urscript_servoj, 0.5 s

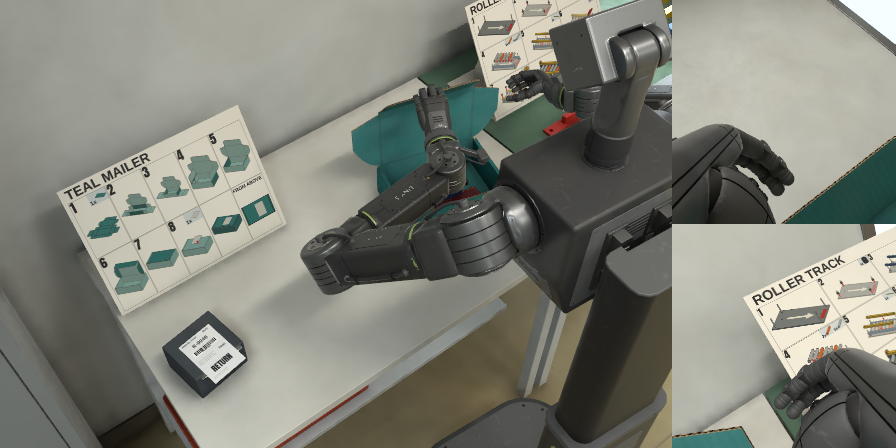R joints 19 68 -47 111 -12 -28 153, 552 -278 194, 58 68 -46, 76 -65 0, 40, tips 13 13 104, 17 65 106, 3 66 105, -11 66 102, -23 68 92. L joints 47 32 -79 121 -38 -59 87, 513 -34 292, 75 -37 -55, -52 18 -84, 36, tips 13 -16 104, 18 -64 105, 6 -63 105, -11 -63 102, -24 -65 92. Torso joints 865. Base. Camera -485 723 1391, 58 -29 -76, -50 -86 -5
servoj([0.3375, 1.1786, -0.8136, 1.9348, -0.2028, -0.4828, 2.6768]) # right
rq_move(129) # right
set_thumb([0.013, 0.013, 0.104]) # right
set_index([0.017, 0.065, 0.106]) # right
set_middle([0.003, 0.066, 0.105]) # right
set_ring([-0.011, 0.066, 0.102]) # right
set_little([-0.023, 0.068, 0.092]) # right
servoj([0.8180, 0.5569, -1.3712, 2.1127, -0.6627, -1.0293, 1.5228]) # left
rq_move(143) # left
set_thumb([0.013, -0.016, 0.104]) # left
set_index([0.018, -0.064, 0.105]) # left
set_middle([0.006, -0.063, 0.105]) # left
set_ring([-0.011, -0.063, 0.102]) # left
set_little([-0.024, -0.065, 0.092]) # left
set_torso([0.865])
set_base([0.000, 0.000, 0.0000])

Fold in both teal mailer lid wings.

servoj([0.3397, 1.1787, -0.8148, 1.9333, -0.2003, -0.4826, 2.6753]) # right
servoj([0.6913, 0.9456, -1.1881, 2.2536, -0.4723, -0.8348, 1.8919]) # left
rq_move(129) # left
set_thumb([0.013, -0.013, 0.104]) # left
set_index([0.018, -0.066, 0.105]) # left
set_middle([0.004, -0.066, 0.105]) # left
set_ring([-0.011, -0.065, 0.102]) # left
set_little([-0.024, -0.067, 0.092]) # left
set_base([0.000, 0.000, 0.0001])
